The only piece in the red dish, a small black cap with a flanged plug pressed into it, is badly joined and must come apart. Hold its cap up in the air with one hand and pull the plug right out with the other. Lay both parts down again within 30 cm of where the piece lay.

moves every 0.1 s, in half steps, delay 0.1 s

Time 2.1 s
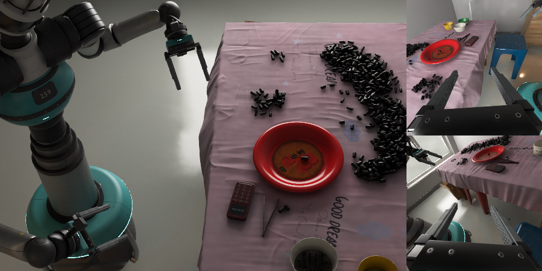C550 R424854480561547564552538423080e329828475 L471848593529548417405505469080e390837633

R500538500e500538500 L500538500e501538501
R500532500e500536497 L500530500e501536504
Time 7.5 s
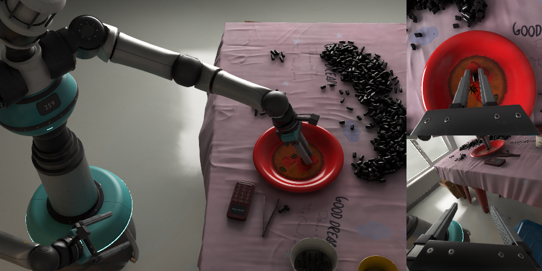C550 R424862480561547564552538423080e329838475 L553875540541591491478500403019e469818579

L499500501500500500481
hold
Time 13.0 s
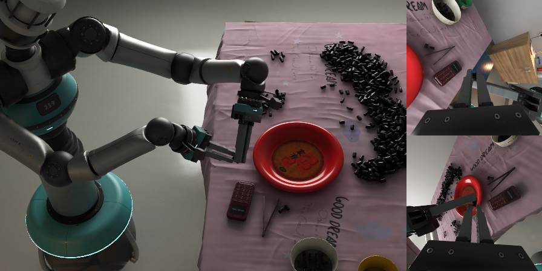C550 R500835516572567518447570452008e393815494 L502835508479564426446430454010e466825589

R490500512
R485500519
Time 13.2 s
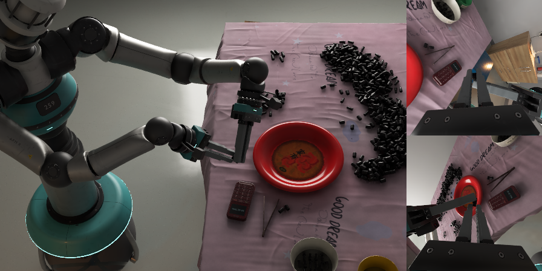C550 R499835516572567517447570452008e392815494 L502835509478564427446429455010e466825589

R479500525
R476500530
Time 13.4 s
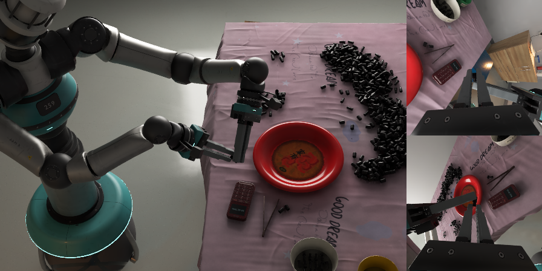C550 R498836518572567517447570452008e392816493 L502835509478564427446429454010e466825589

R478500523
R481500521
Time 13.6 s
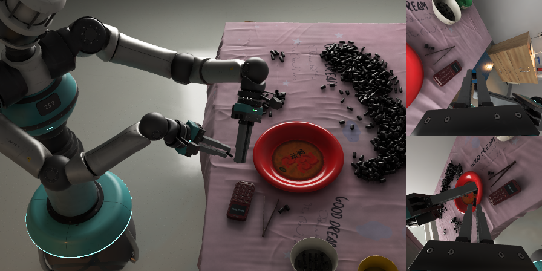C550 R495835521572567518447570452008e391817493 L502835508479564426446430454010e466825589

R485500517
R487502512
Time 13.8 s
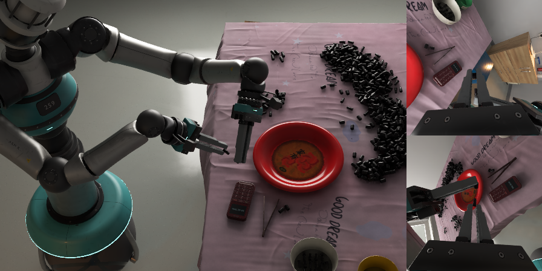C550 R493835523572567518447570452008e390819492 L502835508479564426446430454010e466825589

R493502507
hold
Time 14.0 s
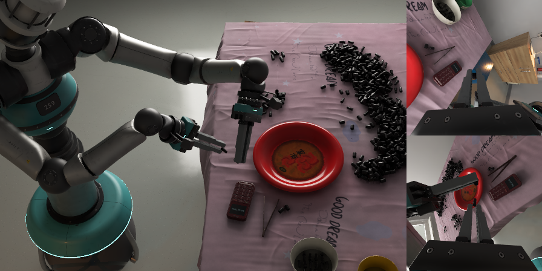C550 R492836524572567518447570452008e389820492 L502835508479564426446430454010e466825589

hold
R498500507493494498500 L520502506509494497500
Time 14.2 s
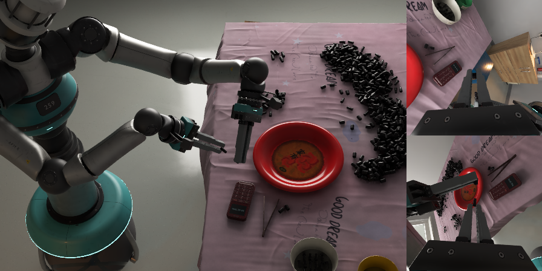C550 R492836525572567518447570452008e389820492 L502835508479564426446430454010e466825589

R495500513483488497500 L542506513519486494500
R495506515470480495500 L570514528529478487500
